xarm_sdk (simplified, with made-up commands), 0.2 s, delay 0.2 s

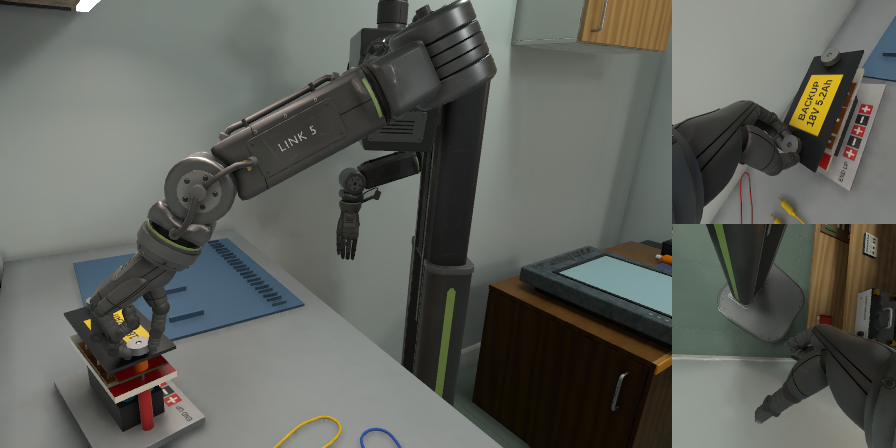R 86 -248 805, -5 -60 -80, 10 79 -60, 81, tips 13 -10 103, 18 89 104, 3 90 105, -11 90 102, -24 88 86. L 409 589 990, -9 0 -100, -98 -18 9, 16, tips 14 -24 104, 18 -56 105, 5 -50 105, -8 -36 47, -18 -35 43. Base. Camera 220 1046 1285, -6 -95 -31, -100 5 3
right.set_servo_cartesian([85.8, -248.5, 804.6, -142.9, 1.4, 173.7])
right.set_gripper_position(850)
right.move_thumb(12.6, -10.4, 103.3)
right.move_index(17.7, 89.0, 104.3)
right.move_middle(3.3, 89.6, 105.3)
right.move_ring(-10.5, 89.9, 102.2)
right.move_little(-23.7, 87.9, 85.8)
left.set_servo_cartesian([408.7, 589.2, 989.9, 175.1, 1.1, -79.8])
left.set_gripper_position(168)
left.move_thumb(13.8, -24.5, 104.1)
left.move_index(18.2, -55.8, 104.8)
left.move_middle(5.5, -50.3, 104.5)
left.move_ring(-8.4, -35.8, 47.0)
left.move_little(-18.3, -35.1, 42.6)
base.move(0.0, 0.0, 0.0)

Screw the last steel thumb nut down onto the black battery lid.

right.set_servo_cartesian([86.1, -248.8, 804.5, -143.0, 1.4, 173.7])
right.move_thumb(12.5, -10.3, 103.3)
left.set_servo_cartesian([409.8, 586.1, 988.9, 174.6, 0.9, -84.1])
left.set_gripper_position(0)
left.move_thumb(7.8, -51.5, 92.1)
left.move_index(17.4, -39.7, 99.1)
left.move_middle(5.2, -41.6, 100.5)
left.move_ring(-8.9, -35.3, 46.6)
left.move_little(-18.0, -35.1, 42.5)
base.move(0.0, 0.1, 0.0)
